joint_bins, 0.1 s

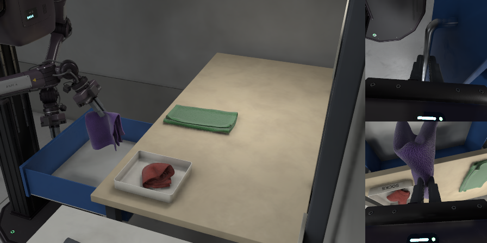R joints -3 27 -48 119 13 -70 45, 407 -44 943, 51 14 -85, 0 99 17, 8. L joints -25 27 -65 88 21 -23 -42, 110 15 705, 31 -35 -89, 95 1 32, 12. Torso joints 873. Base. Camera 1218 -1265 1737, -31 81 -50, 93 36 0

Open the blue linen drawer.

128 123 123 116 130 138 130 11 128 128 128 128 128 128 128 0 128 128 128 128
